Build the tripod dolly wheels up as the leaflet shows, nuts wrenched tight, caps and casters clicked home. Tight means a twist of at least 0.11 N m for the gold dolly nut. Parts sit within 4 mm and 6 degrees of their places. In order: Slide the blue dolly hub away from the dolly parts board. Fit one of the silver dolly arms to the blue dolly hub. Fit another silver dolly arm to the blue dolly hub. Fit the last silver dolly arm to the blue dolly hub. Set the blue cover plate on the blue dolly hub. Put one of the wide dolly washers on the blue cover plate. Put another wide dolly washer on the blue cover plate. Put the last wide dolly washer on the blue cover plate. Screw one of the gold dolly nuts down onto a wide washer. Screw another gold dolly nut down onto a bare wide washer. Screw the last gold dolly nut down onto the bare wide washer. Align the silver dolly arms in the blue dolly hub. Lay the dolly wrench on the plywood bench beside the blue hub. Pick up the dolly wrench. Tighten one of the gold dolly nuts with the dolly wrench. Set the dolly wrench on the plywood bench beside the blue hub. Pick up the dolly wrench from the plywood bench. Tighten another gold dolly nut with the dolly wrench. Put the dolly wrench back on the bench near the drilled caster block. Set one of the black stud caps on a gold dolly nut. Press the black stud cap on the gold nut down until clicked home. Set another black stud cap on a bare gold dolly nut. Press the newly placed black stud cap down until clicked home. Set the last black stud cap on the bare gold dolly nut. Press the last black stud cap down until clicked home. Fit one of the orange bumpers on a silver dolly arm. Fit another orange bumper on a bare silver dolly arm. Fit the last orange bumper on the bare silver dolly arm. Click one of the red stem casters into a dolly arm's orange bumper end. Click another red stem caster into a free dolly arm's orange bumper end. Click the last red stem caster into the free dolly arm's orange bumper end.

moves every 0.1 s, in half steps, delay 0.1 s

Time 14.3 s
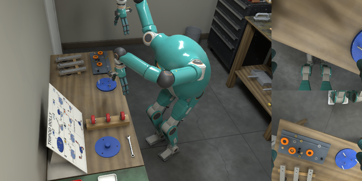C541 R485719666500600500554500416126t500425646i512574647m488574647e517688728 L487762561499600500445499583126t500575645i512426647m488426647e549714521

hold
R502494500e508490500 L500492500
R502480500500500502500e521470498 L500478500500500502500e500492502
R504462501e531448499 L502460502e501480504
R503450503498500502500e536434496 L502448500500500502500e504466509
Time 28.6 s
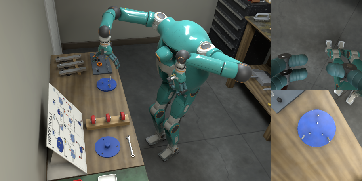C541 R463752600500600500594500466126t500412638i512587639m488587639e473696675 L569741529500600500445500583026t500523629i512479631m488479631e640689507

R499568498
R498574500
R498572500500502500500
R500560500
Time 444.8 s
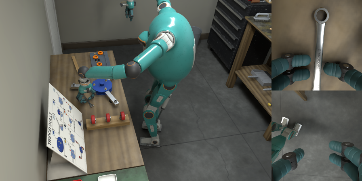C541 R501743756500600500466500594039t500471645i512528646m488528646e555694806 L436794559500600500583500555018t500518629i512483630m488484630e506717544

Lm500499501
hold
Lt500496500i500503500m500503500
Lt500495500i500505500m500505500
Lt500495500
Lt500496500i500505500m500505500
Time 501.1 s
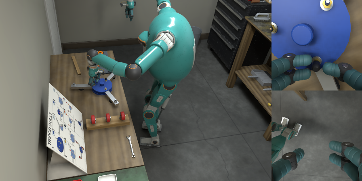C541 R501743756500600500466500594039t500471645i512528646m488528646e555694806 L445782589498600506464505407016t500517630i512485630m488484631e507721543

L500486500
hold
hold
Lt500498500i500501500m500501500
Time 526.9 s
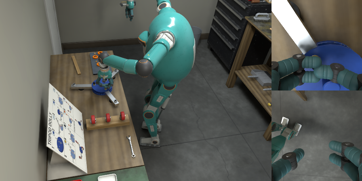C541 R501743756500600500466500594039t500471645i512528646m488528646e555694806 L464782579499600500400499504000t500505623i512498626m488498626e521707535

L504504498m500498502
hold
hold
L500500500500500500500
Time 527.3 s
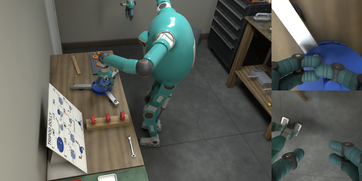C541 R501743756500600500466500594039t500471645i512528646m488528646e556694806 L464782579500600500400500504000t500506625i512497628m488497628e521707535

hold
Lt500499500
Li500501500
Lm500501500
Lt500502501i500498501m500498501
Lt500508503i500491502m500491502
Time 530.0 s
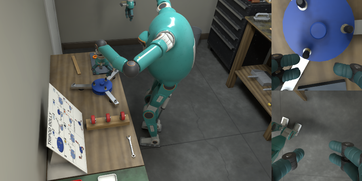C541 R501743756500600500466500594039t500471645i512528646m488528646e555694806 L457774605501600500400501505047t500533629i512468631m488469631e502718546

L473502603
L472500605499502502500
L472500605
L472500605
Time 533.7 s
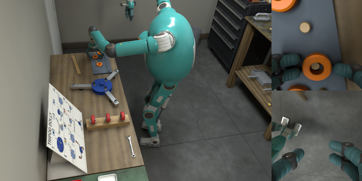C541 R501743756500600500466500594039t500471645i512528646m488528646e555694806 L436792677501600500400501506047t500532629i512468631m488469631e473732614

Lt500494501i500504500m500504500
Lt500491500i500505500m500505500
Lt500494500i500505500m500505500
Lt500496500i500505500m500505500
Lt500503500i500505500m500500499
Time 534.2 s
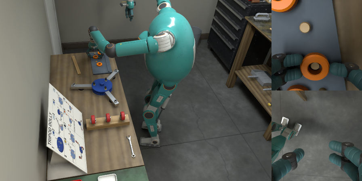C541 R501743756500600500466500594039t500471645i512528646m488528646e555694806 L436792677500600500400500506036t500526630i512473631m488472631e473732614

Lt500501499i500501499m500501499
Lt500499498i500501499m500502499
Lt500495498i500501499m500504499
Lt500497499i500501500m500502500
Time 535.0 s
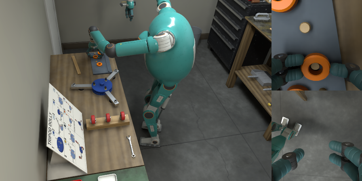C541 R501743756500600500466500594039t500471645i512528646m488528646e555694806 L436792677501600500400500506035t500526629i512475630m488474630e473732614

L500496500t500497499
L500482500t500496499
L501462498m500504499
L505436497
L511420489
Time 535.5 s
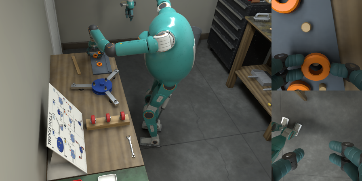C541 R501743756500600500466500594039t500471645i512528646m488528646e555694806 L436788677500600500400500506035t500526629i512475630m488474630e473730613

L536434464
L561460438
L573484423498498499500t500495499i500503500m500505499
L577494418i500503499e518500402
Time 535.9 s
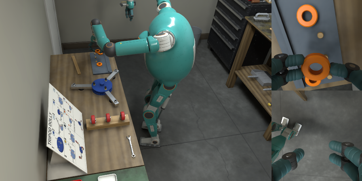C541 R501743756500600500466500594039t500471645i512528646m488528646e555694806 L443774670500600500400500506035t500526629i512475630m488474630e472726603

L580500420i500504499m500505498e522488403
L579502422e527488407
L580504420498498496500
L580504420
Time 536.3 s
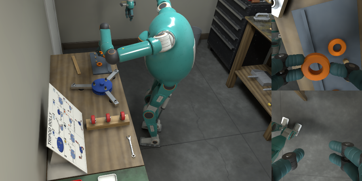C541 R501743756500600500466500594039t500471645i512528646m488528646e555694806 L460773653500600500400500505034t500526629i512475630m488475630e477724582

L572512427500498497500
L565524436
L542532459
L519534482
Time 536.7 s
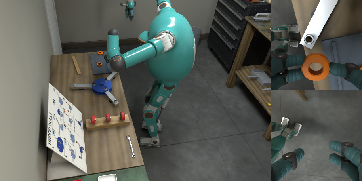C541 R501743756500600500466500594039t500471645i512528646m488528646e555694806 L476776638501600500400501504034t500526630i512476630m488475630e486725565

L504522495
hold
hold
hold
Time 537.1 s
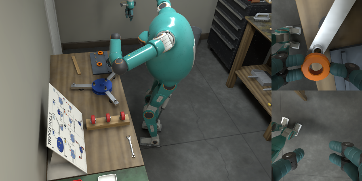C541 R501743756500600500466500594039t500471645i512528646m488528646e555694806 L478781635501600499400501504034t500526630i512476630m488475630e488727562

L498506493
L497512485499500502500
L498514483
L500512484499498502500
L499506489
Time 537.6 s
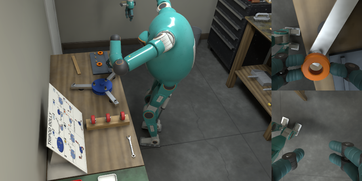C541 R501743756500600500466500594039t500471645i512528646m488528646e555694806 L478783633501600499400501504034t500526630i512476630m488475630e489727560

hold
hold
hold
L500502500
L500508500
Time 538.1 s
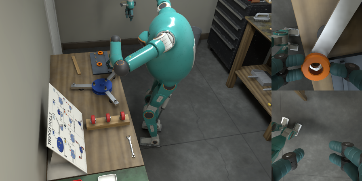C541 R501743756500600500466500594039t500471645i512528646m488528646e555694806 L478783631500600498400500503034t500526630i512476630m488475630e490727559

L500512503
L500512503
L500510500
L500512500
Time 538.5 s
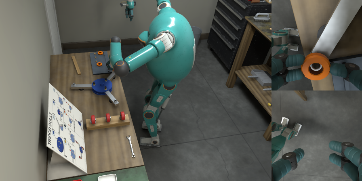C541 R501743756500600500466500594039t500471645i512528646m488528646e555694806 L478786631500600498400501503034t500526630i512476630m488475630e490728560

L499512502
L499512502
L499510502
L500510500
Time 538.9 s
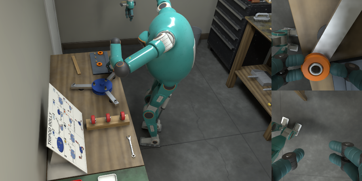C541 R501743756500600500466500594039t500471645i512528646m488528646e555694806 L478788631500600498400500503034t500526629i512475630m488475630e491729560

L500500500
L500498500
hold
hold
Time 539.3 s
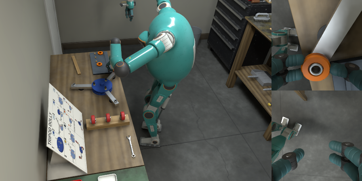C541 R500743756500600500466500594039t500471645i512528646m488528646e555694806 L478788631500600498400500503034t500526629i512476630m488475630e491729559

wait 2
Lt500497499i500502499m500503499
Lt500499500i500501500m500501500
Lt500501500i500499500m500499500
Lt500503500i500497500m500497500
Lt500504500i500496500m500496500
Lt500505501i500494500m500495501
Lt500504500m500497500
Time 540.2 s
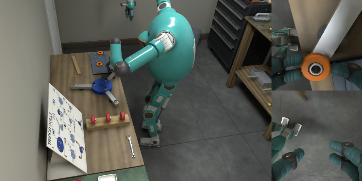C541 R501743756500600500466500594039t500471645i512528646m488528646e555694806 L478788631500600498400500503041t500529629i512472631m488471630e491729560

Li500497500
Lm500499500
hold
L500496500
L500482500
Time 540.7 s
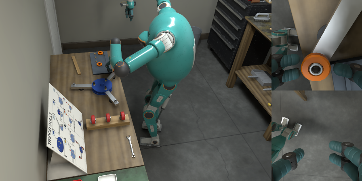C541 R501743756500600500466500594039t500471645i512528646m488528646e555694806 L478788631500600498400500503047t500533629i512469631m488469630e491729560

L496466502500496500500
L485454509502486501500
L471458521500468500500
L450476537500446500500
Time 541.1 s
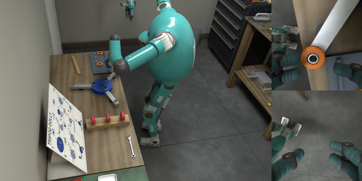C541 R501743756500600500466500594039t500471645i512528646m488528646e555694806 L476780633500600499400500496047t500533629i512469631m488469630e490726560

L436490546500428500500
L431498550499422502500
L429500551500422503500
L429500551500422503500
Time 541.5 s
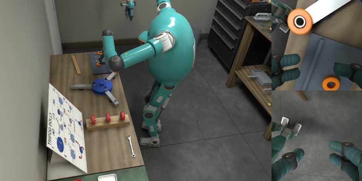C541 R500743756500600500466500594039t500471645i512528646m488528646e555694806 L462778643500600499416500446047t500533629i512469631m488469630e483727571

L431504550502424501500
L436516546502428501500
L448526538499440502500
L470530522499464502500
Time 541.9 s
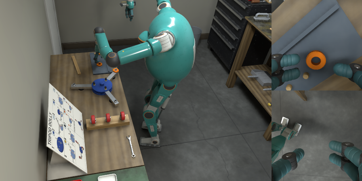C541 R501743756500600500466500594039t500471645i512528646m488528646e555694806 L448780653500600500457500410047t500533629i512469631m488469630e477730584

L490526510502486501500
L499516502
L500506500
hold
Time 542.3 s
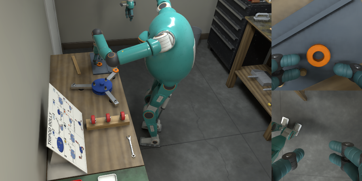C541 R501743756500600500466500594039t500471645i512528646m488528646e555694806 L445785655500600500467500406047t500533629i512469631m488469630e476732588

hold
L504502495
L506504492
L505504494
hold
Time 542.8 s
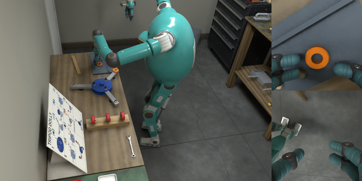C541 R501743756500600500466500594039t500471645i512528646m488528646e555694806 L446785654500600500466500406047t500533629i512469631m488469630e477733587

hold
hold
L500502500
L500508500
L500512500
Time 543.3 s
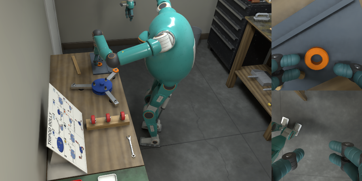C541 R501743756500600500466500594039t500471645i512528646m488528646e555694806 L446786654500600500466500406047t500533629i512469631m488469630e477733587

L500512500
L500510500
L500512500
L500512500
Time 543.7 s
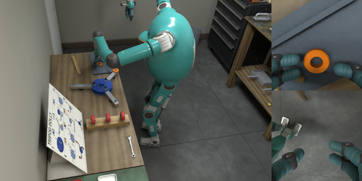C541 R501743756500600500466500594039t500471645i512528646m488528646e555694806 L446788654500600500466500406047t500533629i512469631m488469630e477734587

L502512501
L502512501
L500512500
L500510500
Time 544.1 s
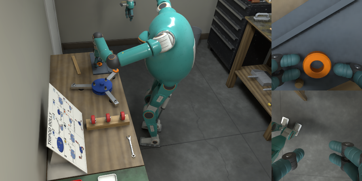C541 R501743756500600500466500594039t500471645i512528646m488528646e555694806 L446791654500600500466500406047t500533629i512469631m488469630e478735587

L500510500
L500510500
L500500500
Lm500500501
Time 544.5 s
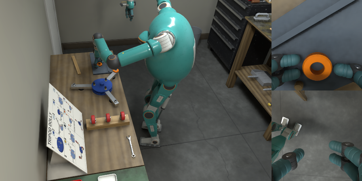C541 R501743756500600500466500594039t500471645i512528646m488528646e555694806 L446792654500600500466500406047t500533629i512469630m488469630e478736587

hold
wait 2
Lm500499501
L498500499t500496500i500505500m500505500
Lt500490500
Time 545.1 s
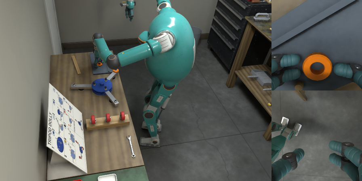C541 R501743756500600500466500594039t500471645i512528646m488528646e555694806 L446792654500600500466500406047t500533629i512469630m488469630e478736587

L498500499t500493500i500505500
L498500499i500505500m500505500
Lt500502500i500501500m500501500
Lt500500499i500502499m500501499
Lt500497498i500502499m500502499
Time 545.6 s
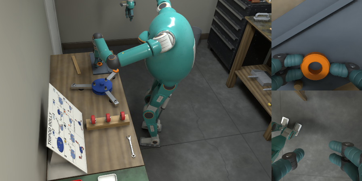C541 R501743756500600500466500594039t500471645i512528646m488528646e555694806 L446792654500600500466500406036t500527630i512474631m488474631e478736587

Lt500495498i500503499m500503499
hold
Lt500495499i500504499m500504499
Lt500496499
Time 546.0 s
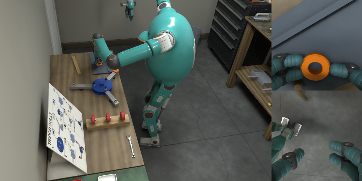C541 R501743756500600500466500594039t500471645i512528646m488528646e555694806 L446792654500600500466500406035t500526629i512474630m488474630e478736587

hold
Lm500504499
hold
hold
L500484500
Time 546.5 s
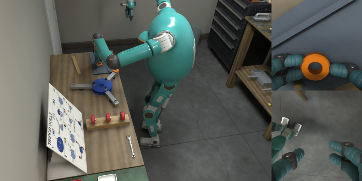C541 R501743756500600500466500594039t500471645i512528646m488528646e555694806 L446792654500600500466500406035t500526629i512474630m488474630e478736587

L500466500
L500442497
L497428490
L479432466500498500500
